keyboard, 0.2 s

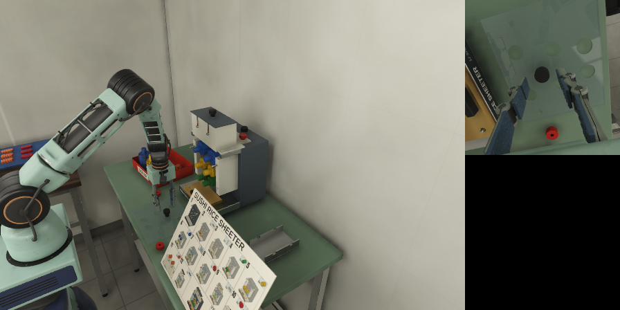R -277 771 1003, 0 100 0, -84 0 -54, 50. Base. Camera 841, 0 48 88, 100 0 0

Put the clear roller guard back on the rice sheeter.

> d1 f12 s1
